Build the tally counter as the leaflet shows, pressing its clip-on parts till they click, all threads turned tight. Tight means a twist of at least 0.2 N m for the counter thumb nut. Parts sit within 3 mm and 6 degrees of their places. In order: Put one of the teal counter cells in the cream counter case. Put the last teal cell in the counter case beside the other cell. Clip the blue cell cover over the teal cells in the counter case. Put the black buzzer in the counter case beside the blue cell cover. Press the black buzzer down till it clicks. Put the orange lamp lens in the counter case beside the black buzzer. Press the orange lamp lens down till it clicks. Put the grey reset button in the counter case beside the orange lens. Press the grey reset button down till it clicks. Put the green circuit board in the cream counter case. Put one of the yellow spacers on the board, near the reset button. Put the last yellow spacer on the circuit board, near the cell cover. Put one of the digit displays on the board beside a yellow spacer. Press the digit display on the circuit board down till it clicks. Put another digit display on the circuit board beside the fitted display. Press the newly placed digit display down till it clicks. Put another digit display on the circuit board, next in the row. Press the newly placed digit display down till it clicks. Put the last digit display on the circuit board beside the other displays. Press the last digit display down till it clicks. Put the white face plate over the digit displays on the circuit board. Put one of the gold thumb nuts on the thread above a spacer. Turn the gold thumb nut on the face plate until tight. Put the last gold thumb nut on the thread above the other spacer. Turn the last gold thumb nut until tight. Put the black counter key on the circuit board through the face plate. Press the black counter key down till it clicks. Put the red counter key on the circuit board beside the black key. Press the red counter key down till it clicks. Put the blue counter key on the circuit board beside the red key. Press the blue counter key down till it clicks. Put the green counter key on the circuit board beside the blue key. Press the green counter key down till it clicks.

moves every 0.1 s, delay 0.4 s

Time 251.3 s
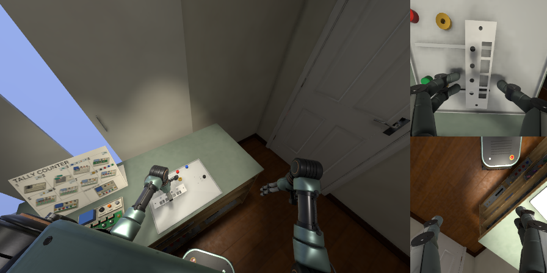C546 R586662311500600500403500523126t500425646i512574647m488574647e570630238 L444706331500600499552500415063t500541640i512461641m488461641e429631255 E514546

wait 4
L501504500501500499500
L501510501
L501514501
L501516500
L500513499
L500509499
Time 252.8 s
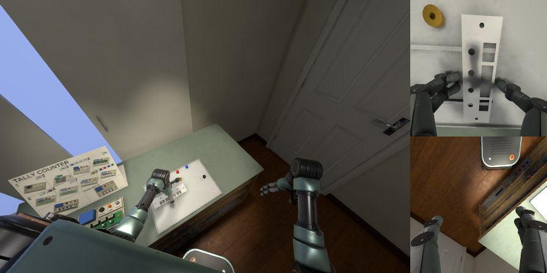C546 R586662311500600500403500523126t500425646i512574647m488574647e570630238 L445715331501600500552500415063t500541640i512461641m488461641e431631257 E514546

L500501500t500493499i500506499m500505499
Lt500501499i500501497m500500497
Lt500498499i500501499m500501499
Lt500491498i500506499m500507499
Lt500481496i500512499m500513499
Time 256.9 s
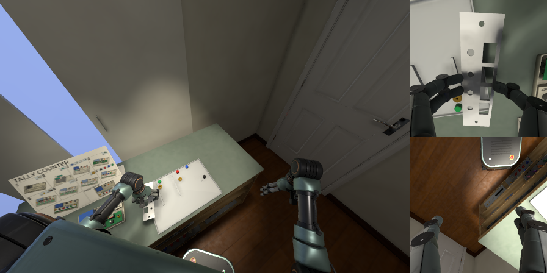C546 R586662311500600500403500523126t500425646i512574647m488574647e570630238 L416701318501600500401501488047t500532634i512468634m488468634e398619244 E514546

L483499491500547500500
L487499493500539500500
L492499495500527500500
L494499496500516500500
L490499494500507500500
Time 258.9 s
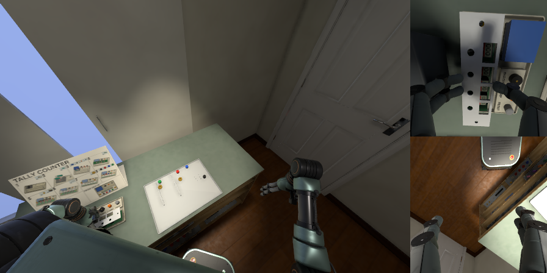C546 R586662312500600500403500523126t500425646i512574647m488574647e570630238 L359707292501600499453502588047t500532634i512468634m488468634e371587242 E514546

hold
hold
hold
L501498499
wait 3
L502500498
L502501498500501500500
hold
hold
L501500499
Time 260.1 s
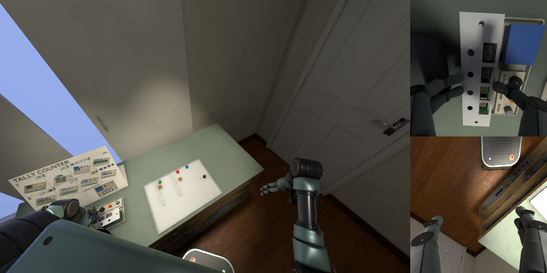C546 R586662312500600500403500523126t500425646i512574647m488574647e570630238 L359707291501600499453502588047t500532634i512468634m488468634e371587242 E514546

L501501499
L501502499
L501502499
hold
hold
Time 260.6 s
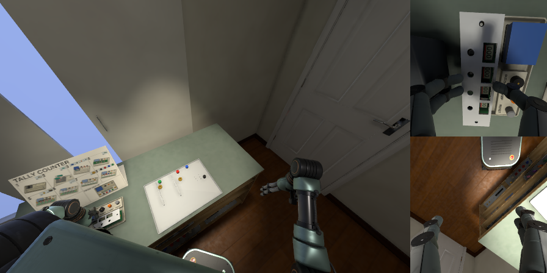C546 R586662312500600500403500523126t500425646i512574647m488574647e570630238 L359708291501600498454502589047t500532634i512468634m488468634e372589242 E514546

hold
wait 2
L501500499
L500501499
L500502499
L500502499
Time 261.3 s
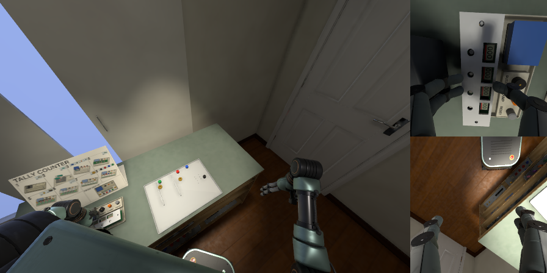C546 R586662312500600500403500523126t500425646i512574647m488574647e570630239 L359709291501600498454502589047t500532634i512468634m488468634e373590242 E514546

L501502499
L501502498
L501501499
L501501500
L502501499
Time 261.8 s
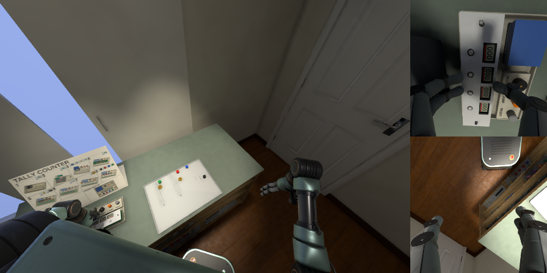C546 R586662312500600500403500523126t500425646i512574647m488574647e570630238 L359710291501600499454502589047t500532634i512468634m488468634e374592241 E514546

L502500498
L501500497
L500500497500500499500
L499500498
L499500499
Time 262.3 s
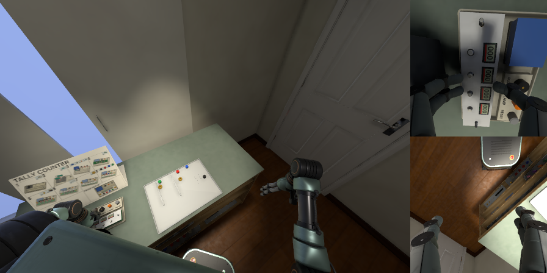C546 R586662312500600500403500523126t500425646i512574647m488574647e570630239 L359711291501600499454502589047t500532634i512468634m488468634e374593241 E514546

L501499500
L502499500
hold
L501499499
hold
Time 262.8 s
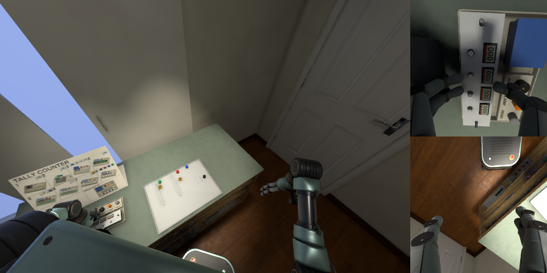C546 R586662312500600500403500523126t500425646i512574647m488574647e570630239 L359711291502600498454502589047t500532633i512468634m488468634e374594241 E514546

hold
hold
hold
hold
Lt500485493i500513495m500513495
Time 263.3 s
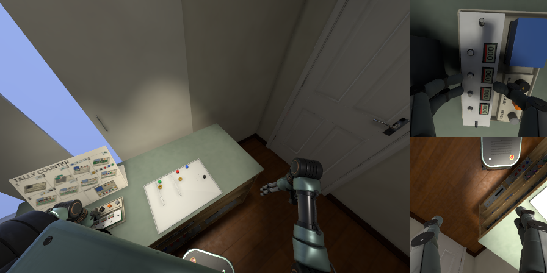C546 R586662312500600500403500523126t500425646i512574647m488574647e570630239 L359711291502600498454502589047t500532633i512468634m488468634e375594241 E514546

Lt500492497i500506499m500506499
Lt500502501i500498502m500498502
Lt500506503i500495503m500495503
Lt500507503i500495503m500495503
Lt500506502i500495503m500495503
Lt500502501i500498501m500498501
L500499498i500500499
Lt500500502i500499502m500499502
hold
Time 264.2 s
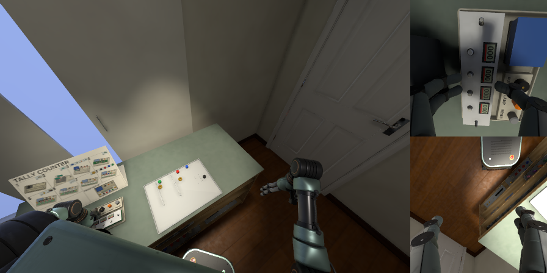C546 R586662312500600500403500523126t500425646i512574647m488574647e570630239 L359711291502600498454502589057t500538636i512463637m488463637e374594241 E514546

Lt500501501
Lt500501501
Lt500502502i500499502m500499502
L501498499
L501497499
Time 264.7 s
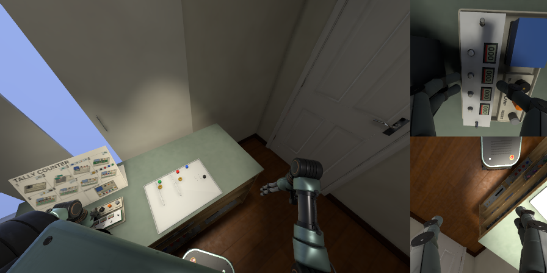C546 R586662312500600500403500523126t500425646i512574647m488574647e570630238 L359711291502600498454502589062t500540639i512461640m488461640e375594241 E514546

L501495499
L501494499
L501494499
L500493499
L500492499
L500487499
L500482499
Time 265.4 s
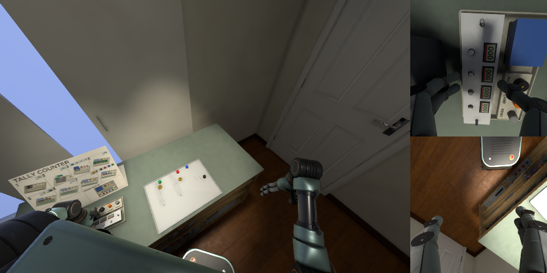C546 R586662312500600500403500523126t500425646i512574647m488574647e570630239 L359710291502600499454502589064t500541640i512460642m488460642e373591241 E514546

L501481499
L501486499
L501492498
L501496498
hold
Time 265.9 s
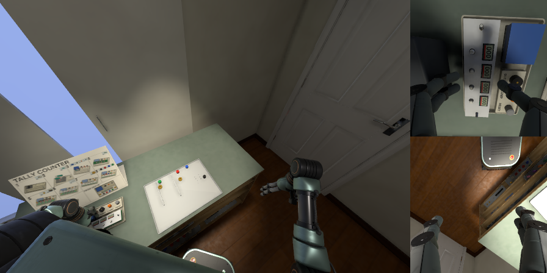C546 R586662312500600500403500523126t500425646i512574647m488574647e570630239 L359704291502600499454502589064t500541640i512460642m488460642e369582244 E514546

hold
hold
hold
L508498505
L518498512500501501500
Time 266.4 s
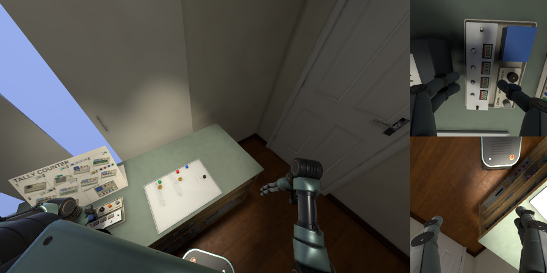C546 R586662312500600500403500523126t500425646i512574647m488574647e570630238 L359701291502600498454502589064t500541640i512460642m488460642e367579246 E514546

L533498521500502501500
L545498529501502500500
L553497535501502500500
L556497537500503500500
L556497538500503500500
L556497538501502500500
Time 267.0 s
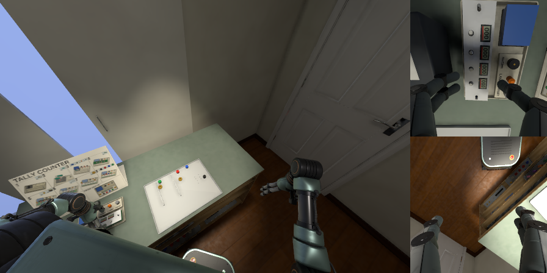C546 R586662312500600500403500523126t500425646i512574647m488574647e571630238 L371701299501600499456502590064t500541640i512460642m488460642e370585245 E514546

L556497538501502501500
L557497538500503501500
L557497538500503500500
L556498537501503500500
L556498537
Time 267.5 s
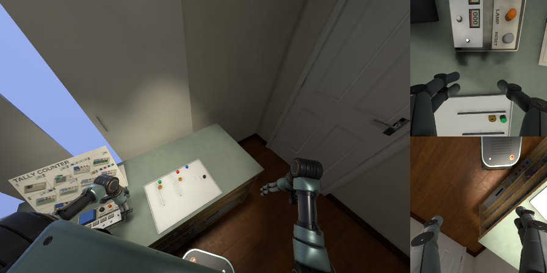C546 R586662312500600500403500523126t500425646i512574647m488574647e570630238 L399700319501600499459501591064t500541640i512460642m488460642e387610248 E514546

L555497536500502501500
L556497538500503500500
L554497537501503500500
L549498533501503500500
L543498528
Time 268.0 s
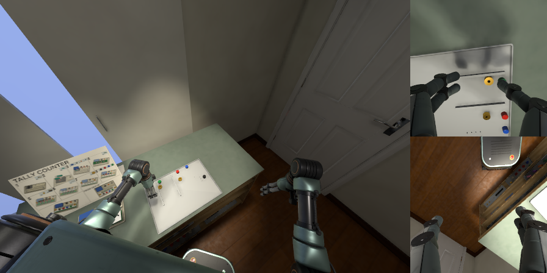C546 R586662311500600500403500523126t500425646i512574647m488574647e570630238 L428699339500600499464501593064t500541640i512460642m488460642e416627262 E514546

L534498522501502501500
L527497517501502500500
L517498510
L509499506
hold
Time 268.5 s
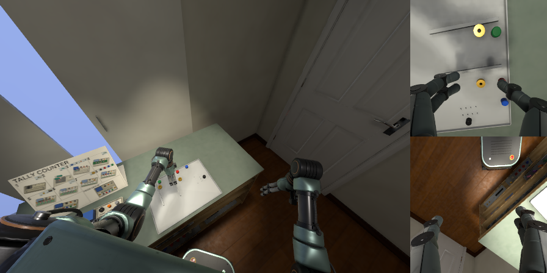C546 R586662311500600500403500523126t500425646i512574647m488574647e570630238 L451699356500600500468500595064t500541640i512460642m488460642e438626278 E514546

hold
hold
hold
hold
hold
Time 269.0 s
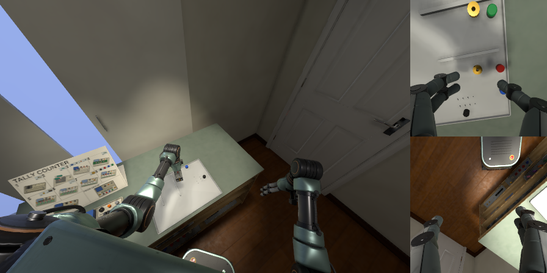C546 R586662311500600500403500523126t500425646i512574647m488574647e570630238 L457698359500600500469500595064t500541640i512460642m488460642e443625282 E514546

hold
L499499500
hold
L499499499
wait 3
Lt500505503i500495502m500495502
Lt500516506i500484505m500484505
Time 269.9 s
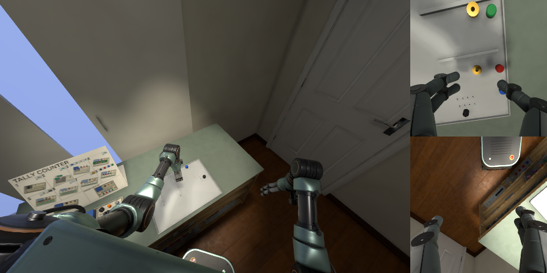C546 R586662311500600500403500523126t500425646i512574647m488574647e570630238 L456698359500600500469500595064t500541640i512460642m488460642e442625282 E514546

Lt500525506i500474505m500474505
Lt500524503i500475503m500475503
Li500486501
Lt500510498i500491499m500491499
Lm500496499
Lt500503499
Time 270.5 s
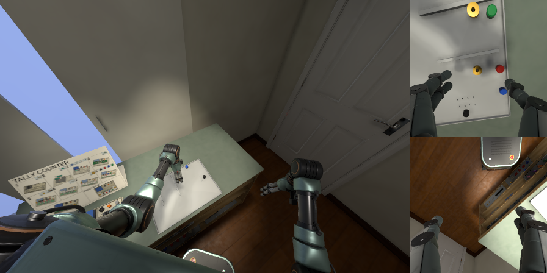C546 R586662311500600500403500523126t500425646i512574647m488574647e570630238 L456698359500600500469500595114t500566647i512435647m488435648e442625282 E514546

Lt500496500i500504500m500504500
Lt500487500i500512500m500512500
L500500499i500512500m500512500
L500502499t500490499i500511499m500511499
L500503499t500493500i500511500m500511500
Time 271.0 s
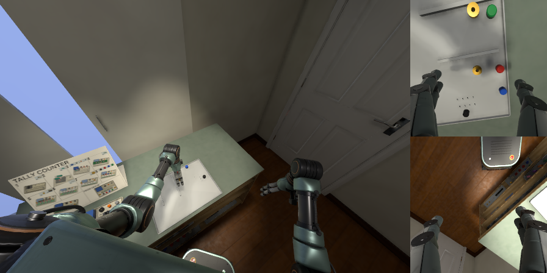C546 R586662311500600500403500523126t500425646i512574647m488574647e570630238 L456698359500600500469500595126t500575645i512426647m488426647e442625282 E514546

L500503499t500495500i500512500m500511500
L500503499t500495500i500512500m500512500
L500503499t500494500i500512500m500511500
L500504499t500493500i500512500m500512500
L500504499500501501500t500492500i500512500m500512500
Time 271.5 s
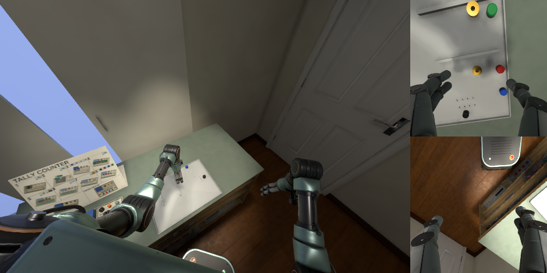C546 R586662311500600500403500523126t500425646i512574647m488574647e570630238 L456700359500600500469500595094t500558646i512447647m488446647e442625282 E514546

L500504498t500491500i500512500m500512500
L500503498500500500500t500491500i500512500m500512500
L500503498t500491500i500512500m500512500
L499503499t500490500i500505500m500505500
L500504499t500488500i500505500m500505500
